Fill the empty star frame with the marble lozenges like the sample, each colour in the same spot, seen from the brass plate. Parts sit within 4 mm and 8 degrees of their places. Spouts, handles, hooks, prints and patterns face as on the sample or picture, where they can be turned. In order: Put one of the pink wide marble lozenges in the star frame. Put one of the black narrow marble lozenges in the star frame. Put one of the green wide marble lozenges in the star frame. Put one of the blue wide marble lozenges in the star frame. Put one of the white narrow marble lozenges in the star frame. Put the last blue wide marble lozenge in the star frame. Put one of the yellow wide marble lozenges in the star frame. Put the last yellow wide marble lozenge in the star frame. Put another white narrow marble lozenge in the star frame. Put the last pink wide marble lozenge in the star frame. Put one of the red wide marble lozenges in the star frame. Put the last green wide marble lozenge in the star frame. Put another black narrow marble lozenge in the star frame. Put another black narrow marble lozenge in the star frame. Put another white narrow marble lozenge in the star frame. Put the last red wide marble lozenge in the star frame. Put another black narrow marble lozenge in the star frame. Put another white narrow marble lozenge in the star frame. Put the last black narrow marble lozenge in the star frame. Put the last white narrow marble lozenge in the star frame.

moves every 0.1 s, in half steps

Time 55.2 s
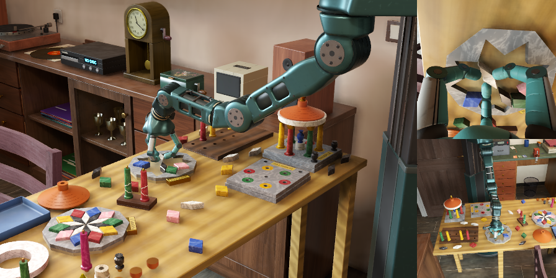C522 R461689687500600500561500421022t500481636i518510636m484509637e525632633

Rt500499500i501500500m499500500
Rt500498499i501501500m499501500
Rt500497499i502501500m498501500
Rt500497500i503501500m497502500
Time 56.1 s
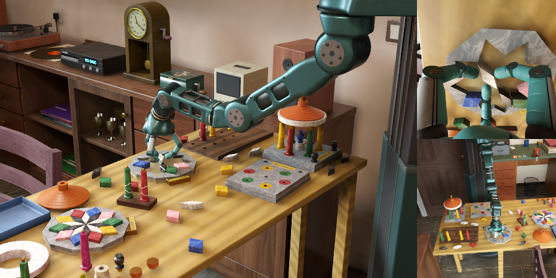C522 R461689687500600500561500421031t500476636i521512636m479512637e525632633

R501482498t500495500i504502500m496502500
R502466494t500491500i507504500m493504499
R507462469
R514470439500498500500t500496500m496502500
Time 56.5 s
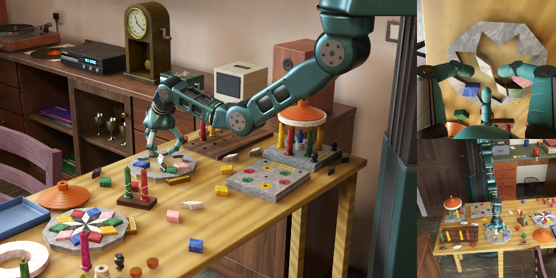C522 R462683683500600500561500421046t500468636i527515636m473516636e525634632

R521480414500496500500
R524490401500496497500
R525496397500496497500
R525500397498494499500
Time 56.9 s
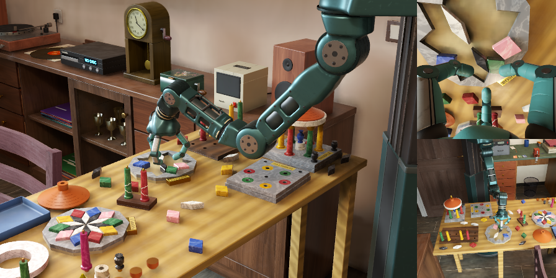C522 R467680662500600501564501423047t500468636i528516636m472516637e532645620

R525502397498492499500
R525502397498490499500
R524500398498490499500
R524500398498488499500
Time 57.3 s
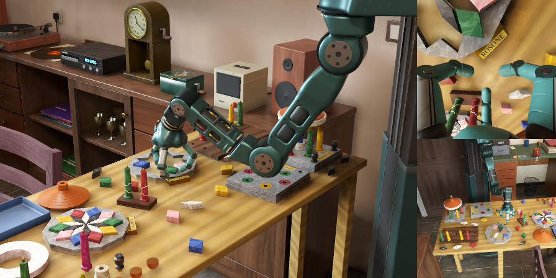C522 R473680640500600501569501428047t500468636i528516636m472516637e539653608

R524500398498486499500
R525502397498482499500
R525502397498480499500
R524500398498478499500
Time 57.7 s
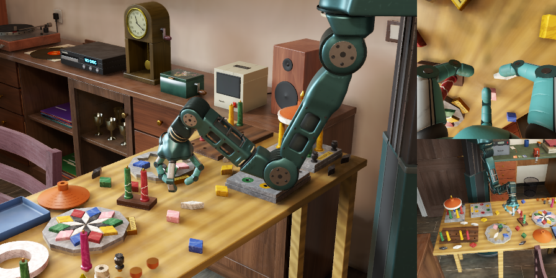C522 R478681618500600500578500438047t500468636i528516636m472516637e546658599

R524500398500476500500
R525500397500474500500
R525500397498474499500
R524500398498472499500
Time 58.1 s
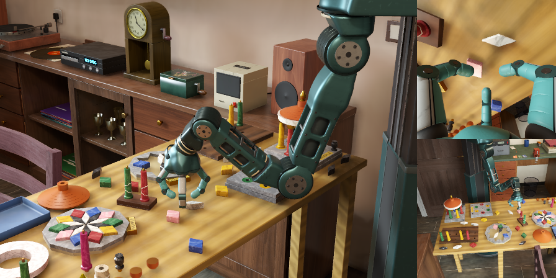C522 R484680596500600501589500454047t500468636i528516636m472516637e553660592

R524500398498468499500
R524502398498466499500
R525502397497466500500
R524504401497466500500
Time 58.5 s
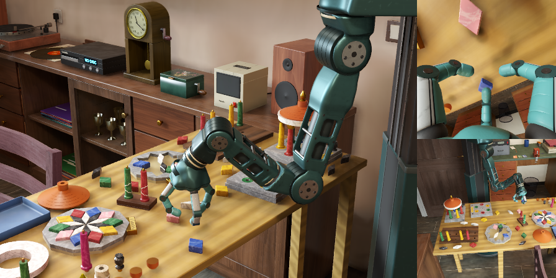C522 R489681574500600501597500477047t500468636i528516636m472516637e557661587

R521508411498468499500
R518514424498470499500
R512520448498478499500
R507522469498486499500
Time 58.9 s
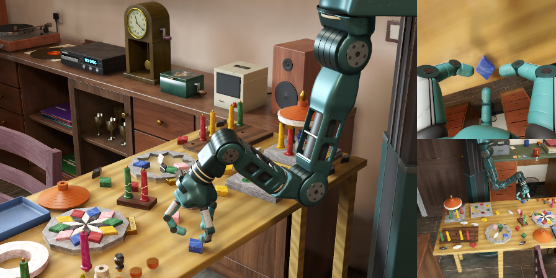C522 R492684560500600501600500496047t500468636i528516636m472516637e560661584

R503514487
R503506497499498502500
hold
hold
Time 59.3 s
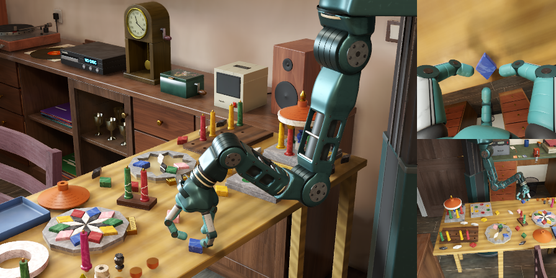C522 R493686559500600500600500498047t500468636i528516636m472516637e561662584

hold
hold
R499498502
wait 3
R500508500
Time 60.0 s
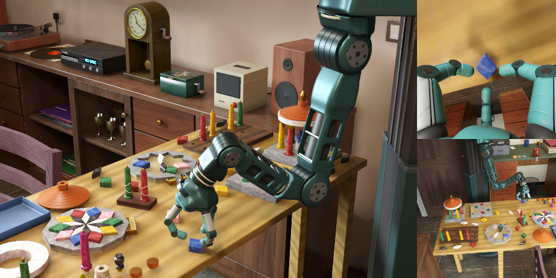C522 R493685559500600500600500498047t500468636i528516636m472516637e561662584

R500516500500498500500
R500522500
R500522500
R500518500
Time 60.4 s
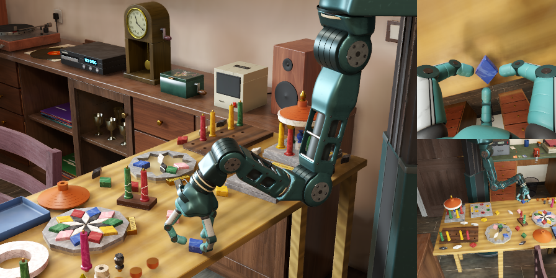C522 R493689559500600500600500499047t500468636i528516636m472516637e563662585

R500512500
R500506500
hold
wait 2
Rt500504500i496498500m504497500
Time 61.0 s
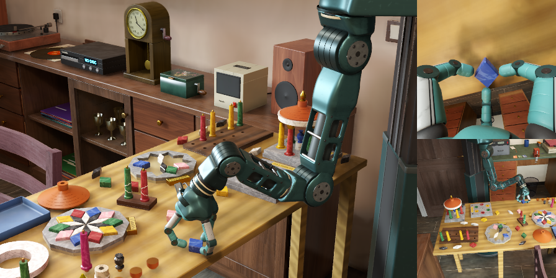C522 R493691559500600500600500499047t500468636i528516636m472516637e563662586

hold
Ri496498500m504497500
Rt500505500i496498500m504497500
Ri498499500m501500500
Rt500499500i499500500
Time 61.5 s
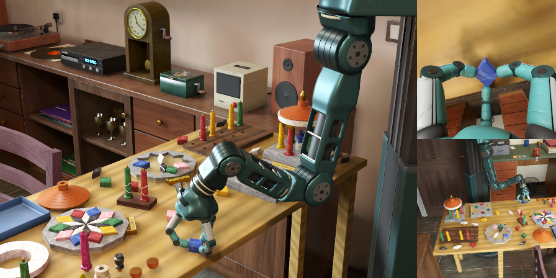C522 R493691559500600500600500499038t500474637i524514637m476514637e563662586

Rt500500499i497498498m504498498
Rt500502497i494497496m507496496
Rt500504498i493496496
Ri495497497
R500492500t500502500i496498499m503498499
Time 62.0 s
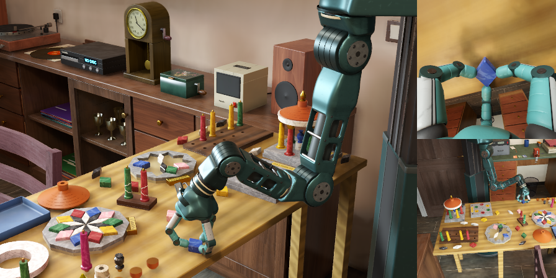C522 R493691559500600500600500499036t500473636i523513636m478513636e563662586

R499476502500502500500
R497460510500510500500t500502499
R497452526500520500500t500503498i496497498m504497498
R496454546500530500500t500504498i495497497m505497497
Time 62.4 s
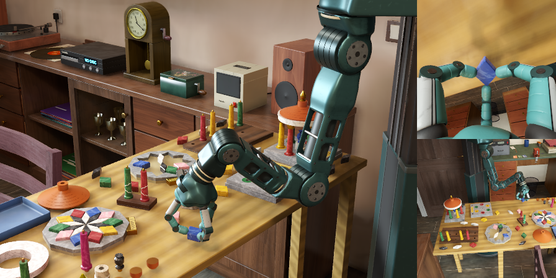C522 R492682563499600500599501489036t500473636i523513636m478513636e560662584

R492468566501536498500i494496497
R489480579501538498500m506496497
R490490585500538500500
R490496585500538500500
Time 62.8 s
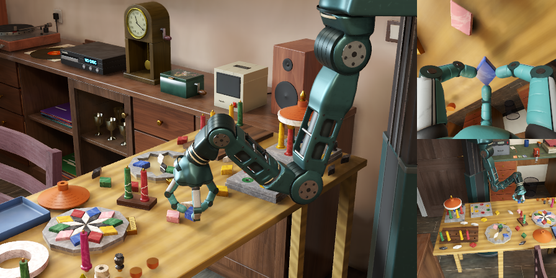C522 R490679580500600499592500461036t500473636i523513636m478513636e557661587

R491498583501538498500
R491498583503538500500
R490500585502538501500
R490500585500538500500
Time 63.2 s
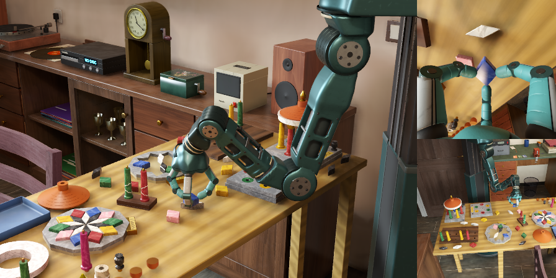C522 R488679598500600499578500437036t500473636i523513636m478513636e555661590

R490500585501536498500
R490500585503536500500
R490500585502538501500
R491498583502538501500
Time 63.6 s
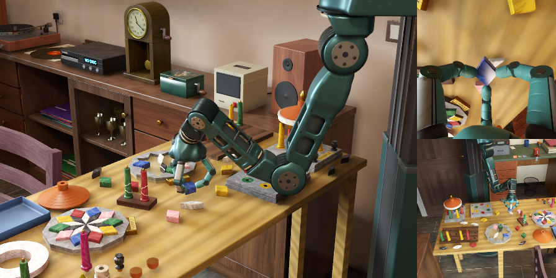C522 R486679616500600499557499418036t500473636i523513636m478513636e550659595

R491498583501538498500
R490498585501538498500t500504497i494495496m505496497
R490500585502538501500i494495496m505496497
R490500585502538501500i495495496m505496497
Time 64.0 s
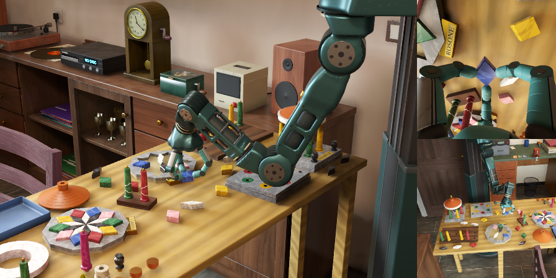C522 R484679634500600499532499405036t500473636i523513636m478513636e544656602

R491500583502538501500i495495496m505496497
R491498583503538500500i495495496m505496497
R490498585503538500500i495495497m505496497
R490498585500538500500i495495497m505496497
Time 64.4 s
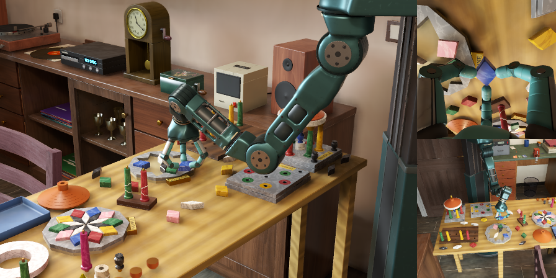C522 R482679652500600500504500400036t500473636i523513636m478513636e537651610

R491500583500536500500i495495497m505496497
R491500583502536501500i495495496m505496497
R490502585503538500500i495495496m505496497
R491504580503536500500i495495497m505496497
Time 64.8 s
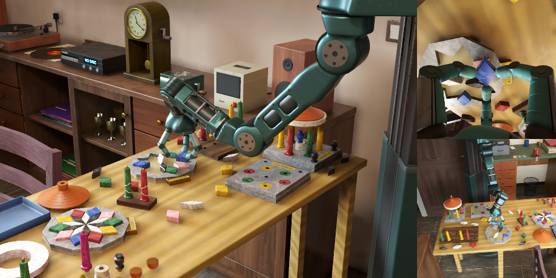C522 R479679671501600500477500403036t500473636i523513636m478513636e530644620

R491508571502532501500i495495497m505496497
R494510555502526501500i495495497m505496497
R495514535500518500500i495495497m505496497
R499514517500512500500i495495497m505496497
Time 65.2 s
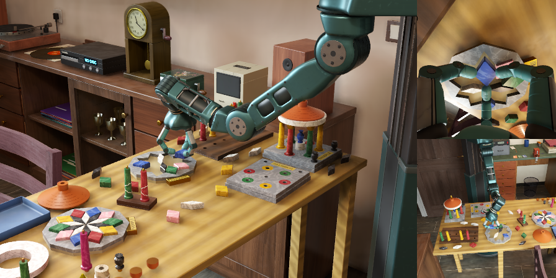C522 R478682681500600499460500408036t500473636i523513636m478513636e525636628

R499508504i495495497m505496497
R500504500i495495497m505496497
Ri495495497m505496497
Ri495495497m505496497
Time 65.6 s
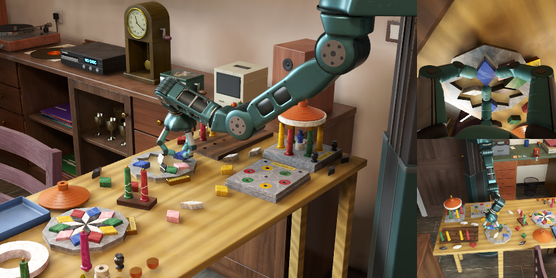C522 R478683681500600500459500409036t500473636i523513636m478513636e525635629

Ri495495497m505496497
Ri495494497m505496497
R498502499500498500500i495494497m505496497
R497506497500494500500i495494496m505496497
R497510497500494500500i495494496m505496497
R498514499500496500500i495494496m505496497
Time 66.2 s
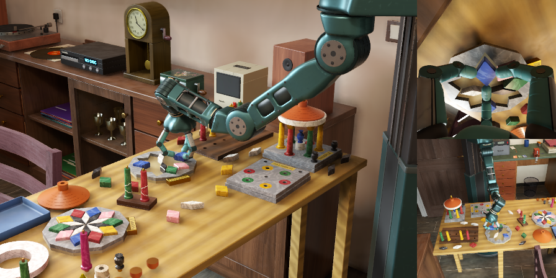C522 R478684681500600500462500408036t500473636i523513636m478513636e525636628

R501516498i495494496m505496497
R503514500i495494496m505496497
R502510501t500505498i495494496m505496497
Ri495494496m505496497
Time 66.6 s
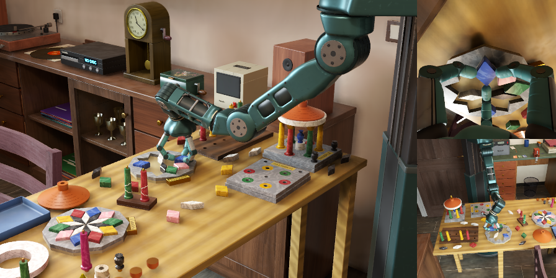C522 R478687681500600500463500407036t500473636i523513636m478513636e526636628

Ri495494496m505496497
Ri495494497m505496497
Ri495494496m505496497
Ri495494496m504496497
Rt500504498i496496497m503497498
Rt500501499i499498499m501499499
Rt500499500i501500500m499500500
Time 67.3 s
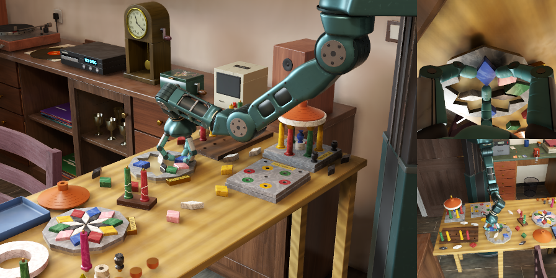C522 R478687681500600500463500407036t500473636i523513636m478513636e526636628

Rt500498500i501501500m499501500
Rt500497500i502501500m498501500
Rt500497500i503502500m496502500
hold
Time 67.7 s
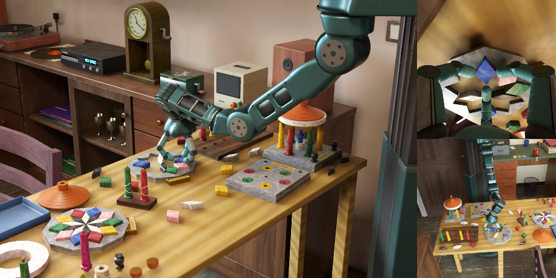C522 R478687681500600500463500407040t500470636i524514636m476514636e526636628

Ri502501500
hold
hold
R504484495500496500500t500498500i502501500m498501500
R509470486500492500500
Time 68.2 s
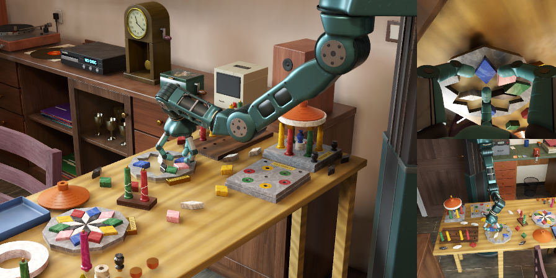C522 R478686681500600500463500407045t500469636i526515636m474515636e526637628

R521470465502484501500
R538476441500474500500
R553486422500468500500t500500501
R558494413500464500500
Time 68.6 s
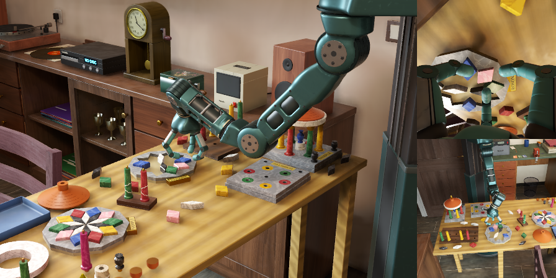C522 R486681670500600501480500402048t500468636i528516636m472516636e535647620

R558500410498462499500
R559500412498464499500
R559502412498464499500
R558504413498464499500
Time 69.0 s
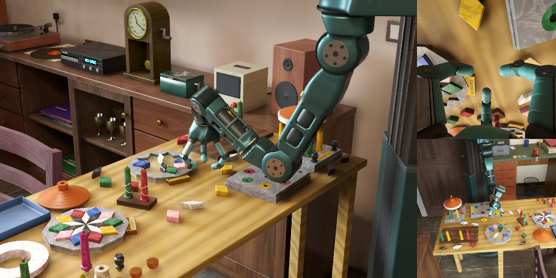C522 R498681651499600501507501400048t500468637i528516636m472516636e550658607

R552510421498466499500
R544514433498470499500
R531520453498478499500
R517524473500486500500
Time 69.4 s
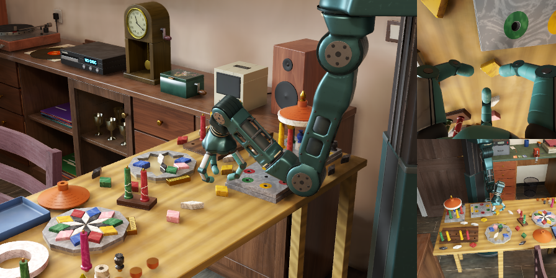C522 R508683636500600501528501404048t500468637i528516636m472516636e564662598

R507516488
R503506497498498499500
hold
hold
